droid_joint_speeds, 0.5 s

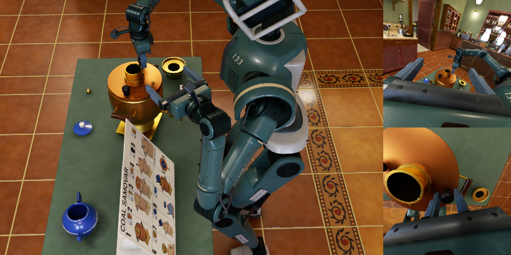R joints 105 40 -98 105 -79 89 45, 439 -152 277, 0 -1 -100, 33 -95 1, 33. L joints 42 43 32 134 -74 86 10, 325 235 557, 57 -82 -7, -82 -57 3, 110. Torso joints 392. Base. Camera 272 1168 1462, -1 -65 -76, -100 1 0

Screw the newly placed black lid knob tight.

[-0.09, 0.00, 0.11, 0.00, -0.05, 0.07, -2.06, 0.70, 0.00, 0.00, 0.00, 0.00, 0.00, 0.00, 0.00, 0.00, -0.001, 0.000, 0.000, 0.000]
